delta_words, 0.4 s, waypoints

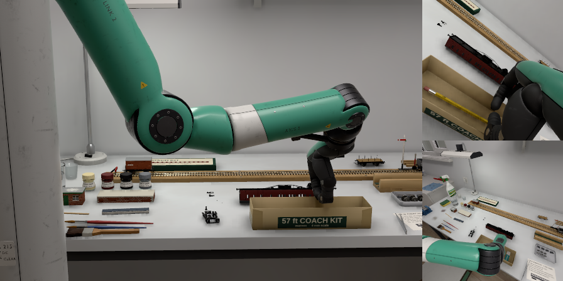R 246 428 1215, 5 100 0, -3 0 100, 0, tips 24 43 133, 27 70 136, 9 54 85. Camera 480, 0 23 97, 100 1 0

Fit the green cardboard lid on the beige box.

R right 0 open 6t500496500i499507500m500500507
